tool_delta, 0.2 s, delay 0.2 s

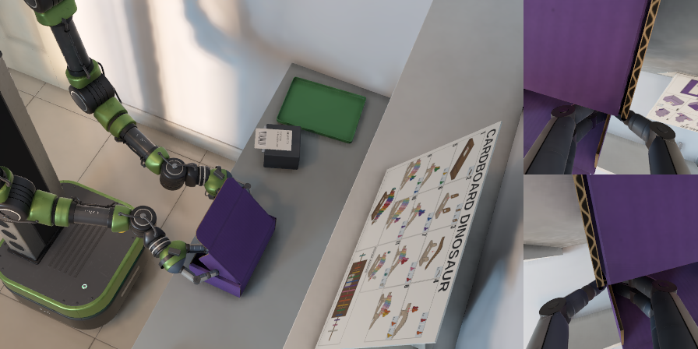R -67 1583 679, 97 14 -20, 21 -9 97, 10, tips 0 -14 142, 12 11 143, -12 13 144. L 20 1586 873, 80 13 -59, 58 14 81, 0, tips 0 9 142, 12 -4 141, -12 -7 145. Base. Camera 2471, 3 85 52, 100 -4 0

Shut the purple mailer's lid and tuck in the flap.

R476494448497505490540t500479504i500523504m500522502 L502499501500501500500t500484493i500522483m500513493 B500500500
